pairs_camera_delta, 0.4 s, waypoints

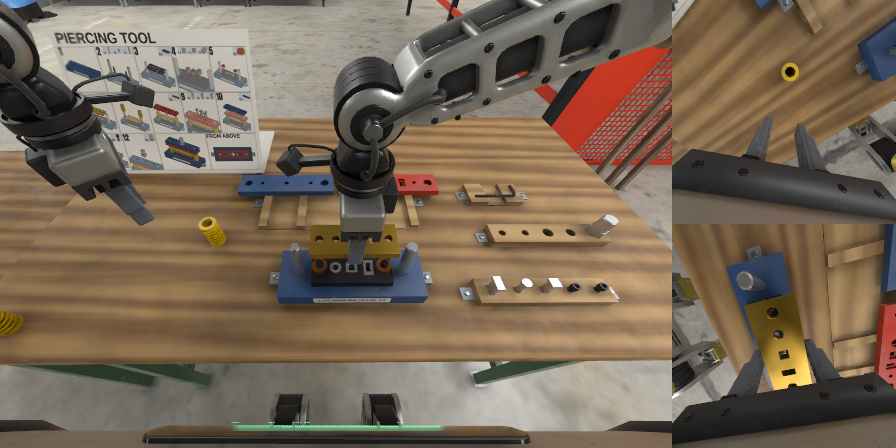R 28 23 385, 0 61 79, -1 -79 61, 56. L -291 -24 365, 0 62 79, 64 60 -47, 32. Base. Head 0 52. Camera 1284, 0 -62 -79

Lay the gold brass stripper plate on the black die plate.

R: position x=+0 y=+19 z=-7 rotation rx=-0.2 ry=-0.1 rz=+0.0 grip=-10 | L: position x=+0 y=+0 z=+0 rotation rx=+0.1 ry=+0.0 rz=+0.0
